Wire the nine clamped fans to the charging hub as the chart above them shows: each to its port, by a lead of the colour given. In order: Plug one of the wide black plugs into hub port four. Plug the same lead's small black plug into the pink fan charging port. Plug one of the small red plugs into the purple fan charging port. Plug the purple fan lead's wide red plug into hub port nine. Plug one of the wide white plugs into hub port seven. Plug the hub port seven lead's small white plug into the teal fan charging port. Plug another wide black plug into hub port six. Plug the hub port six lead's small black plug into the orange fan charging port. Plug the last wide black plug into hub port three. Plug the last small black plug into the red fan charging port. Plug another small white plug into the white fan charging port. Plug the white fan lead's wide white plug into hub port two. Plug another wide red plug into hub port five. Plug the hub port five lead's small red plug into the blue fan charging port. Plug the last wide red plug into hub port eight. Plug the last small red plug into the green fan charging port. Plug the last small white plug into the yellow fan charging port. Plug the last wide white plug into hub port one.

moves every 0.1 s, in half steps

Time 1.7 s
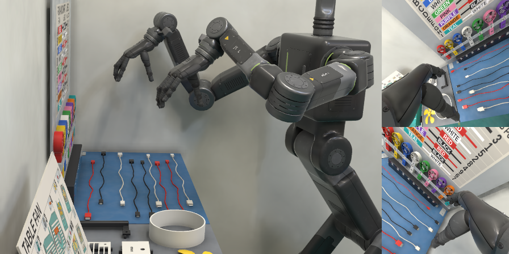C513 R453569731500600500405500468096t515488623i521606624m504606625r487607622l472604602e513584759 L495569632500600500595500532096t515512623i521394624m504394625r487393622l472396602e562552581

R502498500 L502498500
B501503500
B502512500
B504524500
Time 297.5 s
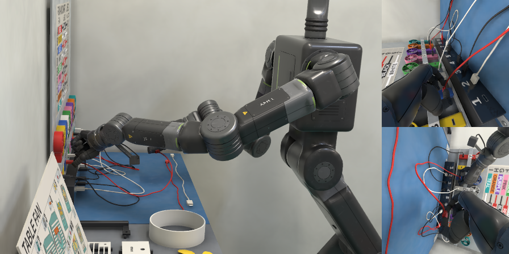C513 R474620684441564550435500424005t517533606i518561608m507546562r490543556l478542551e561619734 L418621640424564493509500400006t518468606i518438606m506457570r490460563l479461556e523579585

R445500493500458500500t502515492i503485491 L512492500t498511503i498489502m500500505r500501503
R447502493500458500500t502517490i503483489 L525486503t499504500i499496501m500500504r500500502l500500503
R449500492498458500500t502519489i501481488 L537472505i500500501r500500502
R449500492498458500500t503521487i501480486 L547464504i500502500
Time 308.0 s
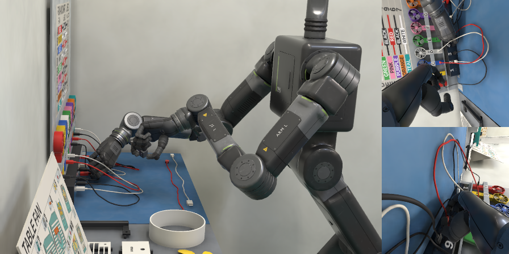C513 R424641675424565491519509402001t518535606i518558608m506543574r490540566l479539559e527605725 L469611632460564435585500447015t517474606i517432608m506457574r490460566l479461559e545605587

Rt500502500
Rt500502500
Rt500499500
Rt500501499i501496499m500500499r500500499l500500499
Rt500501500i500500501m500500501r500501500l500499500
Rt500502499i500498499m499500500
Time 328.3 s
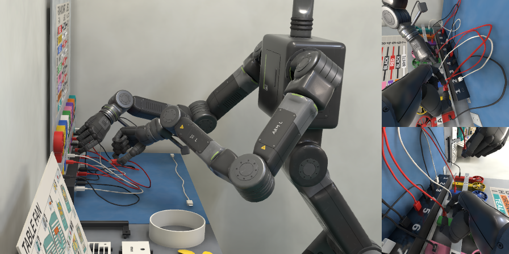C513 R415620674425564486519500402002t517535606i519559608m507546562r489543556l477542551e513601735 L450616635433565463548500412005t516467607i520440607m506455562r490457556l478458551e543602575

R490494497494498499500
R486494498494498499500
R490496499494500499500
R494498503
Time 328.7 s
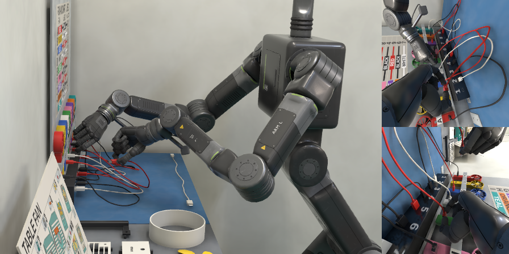C513 R413620673425564482520496402002t517535606i519559608m507546562r489543556l477542551e511600734 L450616635433565463548500412005t516467607i520440607m506455562r490457556l478458551e543602575

R497498504
R498498500
R498498496
R498498498t502513493i502487492m500499501
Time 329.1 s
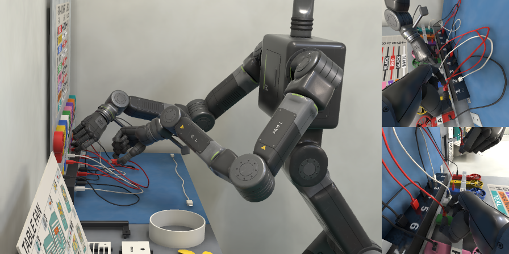C513 R412620673425564482520495402002t517535606i519559608m507546562r489543556l477542551e511599733 L450616635433565463548500412005t516467607i520440607m506455562r490457556l478458551e543602575

R496498502t503515491i503485490
R496498501t503517490i504483489
R496498497t503520488i504481487
R494498501494496501500t503522486i505480486
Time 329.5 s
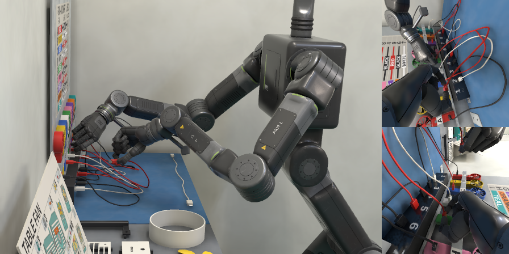C513 R412620673425564482520495402002t519535606i518559608m507545563r489543556l477542551e511599733 L450616635433565463548500412005t516467607i520440607m506455562r490457556l478458551e543602575

R493500507486494500500t502523485i505479485
R492504503488498500500
R492504497496506499500
R491496493508510501500
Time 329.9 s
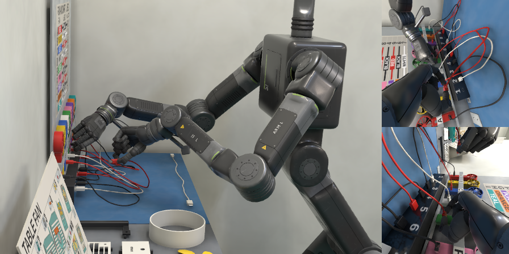C513 R412620673426563477521489403001t519535606i518559608m507545563r489543556l477542551e511599733 L450616635433565463548500412005t516467607i520440607m506455562r490457556l478458551e543602575

R489490491516510502500
R488496498523502503500
R486502504523496503500
R488498502514492502500
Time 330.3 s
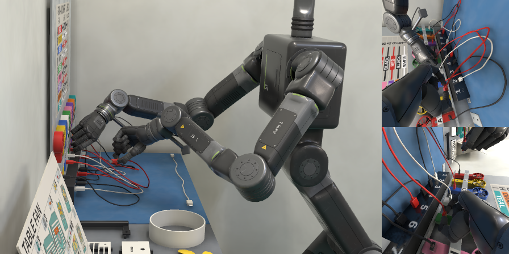C513 R411620673425564486519502402001t520535606i518559608m507545563r489543556l477542551e509598733 L450616635433565463548500412005t516467607i520440607m506455562r490457556l478458551e543602575

R488492498504492501500
R488498500492498499500
R486504504488504500500
R488504504
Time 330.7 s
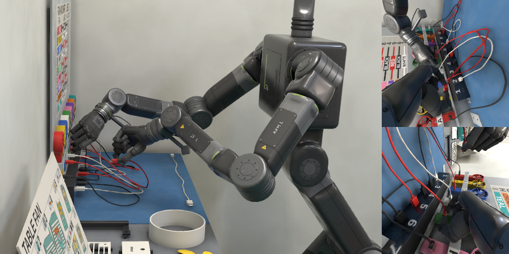C513 R410620673425564484521500402001t520535606i518559608m507545563r489543556l477542551e509597732 L450616635433565463548500412005t516467607i520440607m506455562r490457556l478458551e543602575

R490498499
hold
Lt502490496
hold
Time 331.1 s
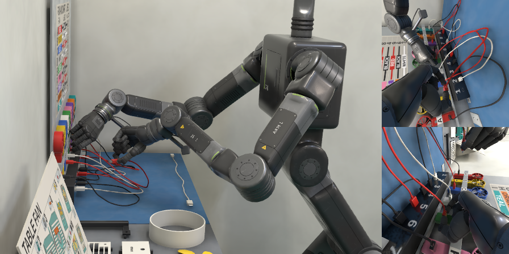C513 R410620673425564484520499402001t520535606i518559608m507545563r489543556l477542551e509597732 L450616635433565463548500412005t516467607i520440607m506455562r490457556l478458551e543602575

hold
R494498499t499512494i502488494
R496498499502502502500t500501500i500499500
R498498498t500499500i500501500
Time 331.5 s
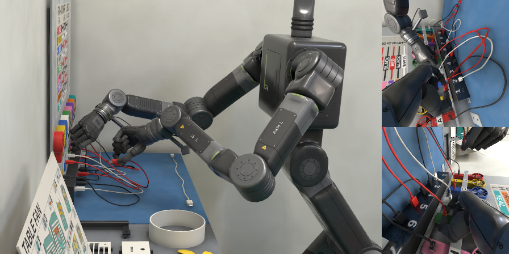C513 R410620673425564484520499402002t520535606i518559608m507545563r489543556l477542551e509597732 L450616635433565463548500412005t516467607i520440607m506455562r490457556l478458551e543602575

R502498500t500498500i500502500
R506500499t500497501i500502500
R512502500i500502500
R518504502t500499500
